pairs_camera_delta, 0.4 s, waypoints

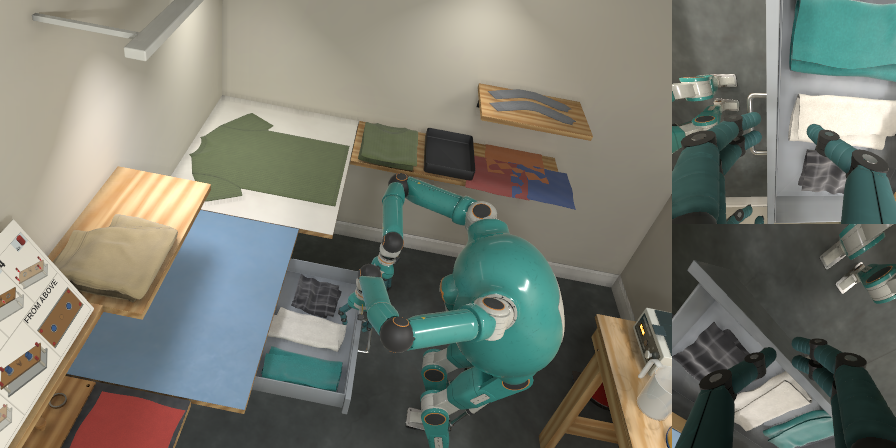R 140 235 2123, -23 73 64, 69 58 -43, 16, tips 0 -17 145, 12 17 147, -12 16 147. L 65 335 1953, -17 75 64, -97 -22 0, 50, tips 0 34 145, 12 -33 147, -12 -33 147. Base. Camera 2351, 13 -75 -64

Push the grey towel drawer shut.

R: position x=+11 y=+11 z=+7 rotation rx=-3.7 ry=+9.9 rz=+11.9 grip=-15 thumb thumb_x=+0 thumb_y=+8 thumb_z=+0 index index_x=+0 index_y=-8 index_z=+0 middle middle_x=+0 middle_y=-8 middle_z=+0 | L: position x=-1 y=+7 z=-14 rotation rx=+0.2 ry=-0.5 rz=+0.6 grip=-1 thumb thumb_x=+0 thumb_y=+1 thumb_z=+0 index index_x=+0 index_y=+0 index_z=+0 middle middle_x=+0 middle_y=+0 middle_z=+0
